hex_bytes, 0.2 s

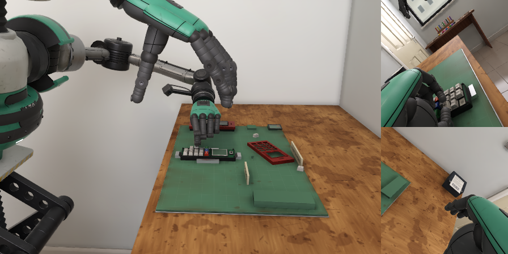R -13 110 479, 0 100 0, 100 0 -7, 96, tips 15 -12 123, 21 106 124, 4 106 125, -13 107 122, -28 104 102. L 18 342 883, -2 91 -41, -1 41 91, 2, tips 17 -34 106, 19 -58 108, 7 -44 66, -10 -41 60, -21 -41 54. Base. Camera 365, 0 31 95, 100 0 0

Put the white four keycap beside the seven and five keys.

8008008008008008000008008008008008008008008008008008008008008008007FD808813800800800FF1800800800800800800800800800800800800800800800800800800
